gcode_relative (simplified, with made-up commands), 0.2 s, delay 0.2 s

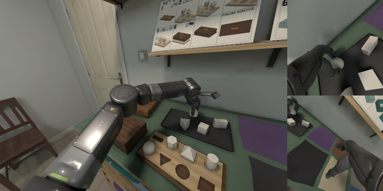R 440 -320 284, 0 0 -100, 100 0 0, 96, tips 15 -12 123, 21 106 124, 4 106 125, -13 107 122, -28 104 102. L 723 98 59, 1 0 -100, -100 9 -1, 39, tips 15 -19 124, 24 -73 125, 6 -73 125, -10 -42 56, -22 -42 51. Base. Head 34 17. Camera 162 51 430, 72 54 -43, 56 -82 -10

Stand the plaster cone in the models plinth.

T2 G91 G1 X-7.4 Y-0.1 Z17.5 A0.0 B0.0 C0.0 S24.6
